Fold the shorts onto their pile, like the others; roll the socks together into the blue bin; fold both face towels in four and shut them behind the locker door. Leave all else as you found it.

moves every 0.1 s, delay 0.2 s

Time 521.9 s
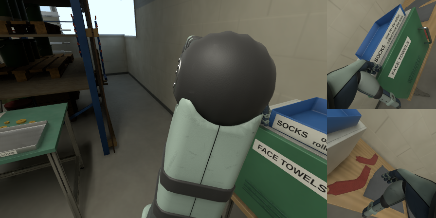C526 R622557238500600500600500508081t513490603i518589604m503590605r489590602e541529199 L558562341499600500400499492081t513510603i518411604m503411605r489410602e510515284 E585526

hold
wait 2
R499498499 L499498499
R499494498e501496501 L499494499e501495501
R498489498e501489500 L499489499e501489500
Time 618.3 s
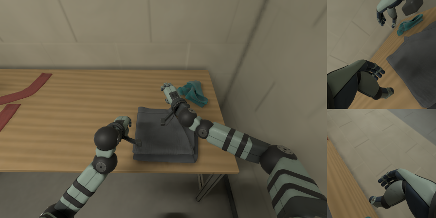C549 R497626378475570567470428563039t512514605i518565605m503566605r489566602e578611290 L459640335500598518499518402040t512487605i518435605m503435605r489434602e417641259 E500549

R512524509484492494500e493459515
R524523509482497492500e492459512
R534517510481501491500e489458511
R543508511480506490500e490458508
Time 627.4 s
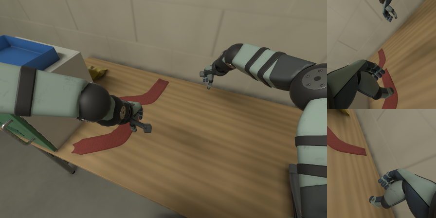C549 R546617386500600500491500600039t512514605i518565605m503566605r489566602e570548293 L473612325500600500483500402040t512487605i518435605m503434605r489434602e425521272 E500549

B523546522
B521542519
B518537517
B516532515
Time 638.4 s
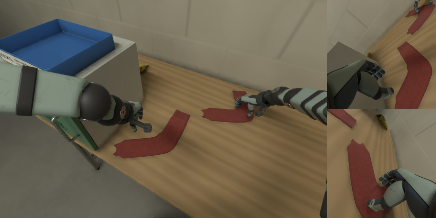C549 R592645370505600503452500588057t512505604i518574605m503574605r490575602e595561286 L473612325500600500483500402040t512487605i518435605m503434605r489434602e421521274 E500549

R491499498501485499500t500498500i500502500m500501500r500501500
R490500498502485499500t500496500i500504500m500504500r500504500
R490501498502486499500t500498500m500502500r500502500
R490502499502486499500t500496500i499504500m500504500r500504500
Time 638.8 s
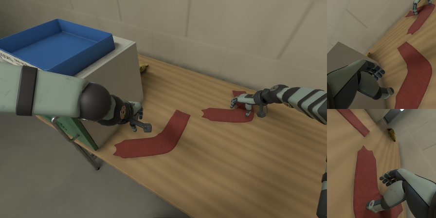C549 R588645369507600506433500574064t512501605i518577606m503578605r490578603e594562287 L473612325500600500483500402040t512487605i518435605m503434605r489434602e421521274 E500549

R489503499502485499500t500498500i499502500m500502500r500502500
R490504499502485499500t500497500i500503500m500503500r500504500
R491504499502485499500
R493504498502486498500t500497500i500503500m500504500r500504500
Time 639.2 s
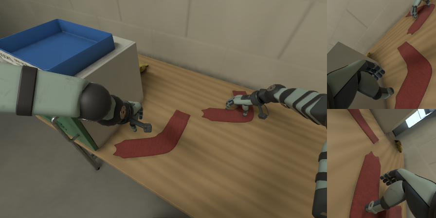C549 R584646369507599511418499557071t512497605i517581606m503581605r490581603e592565289 L473612325500600500483500402040t512487605i518435605m503434605r489434602e421521274 E500549

R494504498502486498500m500502500r500502499
R495505498502488499500t500498500i500502500m500503500r500502499
R497506498501492500500
R499506499501496500500r500501500
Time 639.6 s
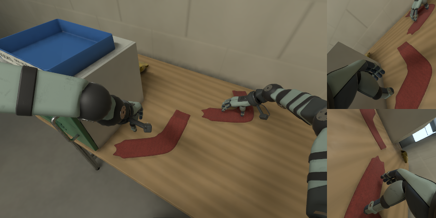C549 R581649369506599515408500539078t512494604i518585605m503584606r489585602e590570291 L473612325500600500483500402040t512487605i518435605m503434605r489434602e421521274 E500549

R499506499
R499506499
R499506498
R499505498
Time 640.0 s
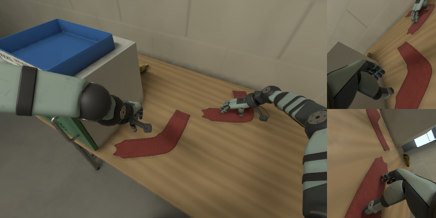C549 R581652369506598516406500533080t512493604i518586605m503586606r489586602e589574292 L473612325500600500483500402040t512487605i518435605m503434605r489434602e421521274 E500549

R499503499
hold
hold
Rt501500500
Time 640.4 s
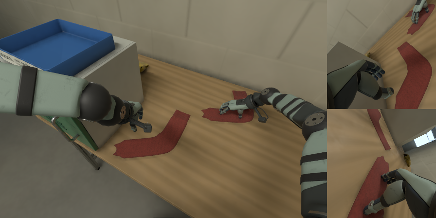C549 R581653370505598517406499533080t512493604i518586605m503586606r489586602e589576293 L473612325500600500483500402040t512487605i518435605m503434605r489434602e421521274 E500549

hold
R499502498t501500500
R498502495
R497502492i500499499
R495502487499499499500
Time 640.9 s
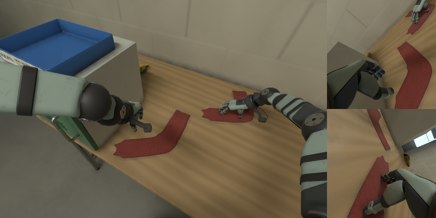C549 R581653370505598517406499533081t512493604i517586605m503586606r489586602e589576293 L473612325500600500483500402040t512487605i518435605m503434605r489434602e421521274 E500549

R494502483
R493502481499499500500i501499500
R492501479499499500500
R491501479499498499500i501499501
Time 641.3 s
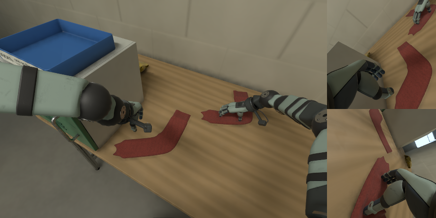C549 R579654365505598517405500533081t512493604i517586604m503586605r489586602e590571291 L473612325500600500483500402040t512487605i518435605m503434605r489434602e421521274 E500549

R491501479i501499501
R491502479m501499499
R491502479499499500500e505490493
R491502479499498500500t501501500
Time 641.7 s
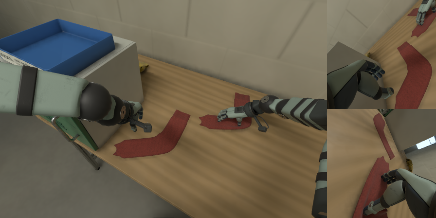C549 R575654357505598517405500531081t512493604i517586605m503586605r489586602e592563289 L473612325500600500483500402040t512487605i518435605m503434605r489434602e421521274 E500549

R492501479i502499501
R492501479499499499500m500501501
R491501479500498499500t502501500i502498501
R490502479
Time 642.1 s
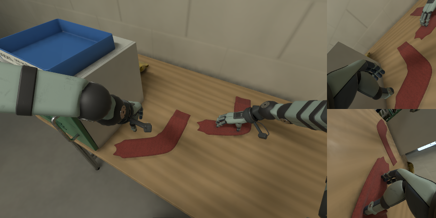C549 R571653349504598517404499529080t512493604i518587605m504585605r489586602e594558286 L473611325500600500483500402040t512487605i518435605m503434605r489434602e421521274 E500549

R491502480499499500500
R491502479499499500500
R491502479499499499500
R491501480499499499500
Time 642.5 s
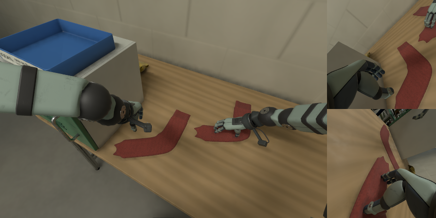C549 R567653342504598517404499527080t513494604i518586605m504586605r489586602e595554284 L473611325500600500483500402040t512487605i518435605m503434605r489434602e421521274 E500549

R491501480499498499500t500502500i501498501
R491502480t500503500
R490502479t500503500
R491502479499499499500i501499500
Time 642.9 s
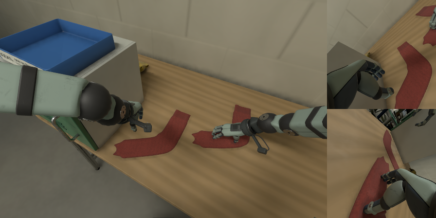C549 R563653333504598517403499525078t513495604i518585606m504586605r489586602e595549281 L473611325500600500483500402040t512487605i518435605m503434605r489434602e421521274 E500549

R491502479499498499500
R491502480
R491502480499499499500t500497501i501502499
R491502479499498499500
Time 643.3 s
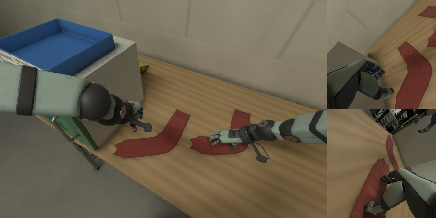C549 R559653326503598517403499524075t513497604i517582606m504586605r489586602e595547280 L473611325500600500483500402040t512487605i518435605m503434605r489434602e421521274 E500549

R490502479t499497500i502504498
R490502479i502504498
R491501480500499499500t500499500i502505497
R491501481500498499500i503506497
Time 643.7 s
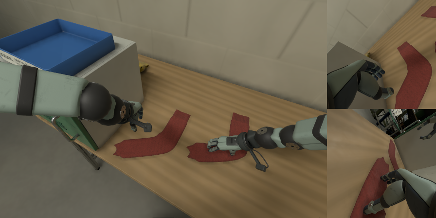C549 R555653319503598517402499522078t513493604i517583606m504586605r489586602e595545279 L473611325500600500483500402040t512487605i518435605m503434605r489434602e421521274 E500549

R492501484i502506497
R493501487
R495500490t501501500i501502499
hold
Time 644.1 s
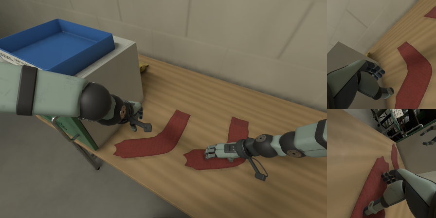C549 R552654312503598517402500521081t512492604i519589603m504586605r489586602e595544278 L473611325500600500483500402040t512487605i518435605m503434605r489434602e421521274 E500549

Ri499497502m500499500
Ri498496502
Ri498496502
Ri499496502
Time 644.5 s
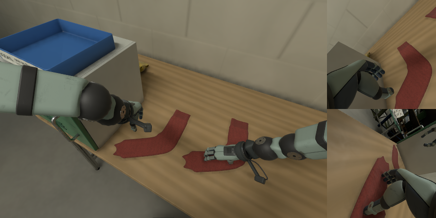C549 R551654310503598517402500521081t512493604i519589604m503586605r489586602e595544278 L473611325500600500483500402040t512487605i518435605m503434605r489434602e421521274 E500549

hold
R500497499t501501500 L499501499
R500493499i500497501e501496496 L498503499
R499486499i500497501e501491492 L498505499
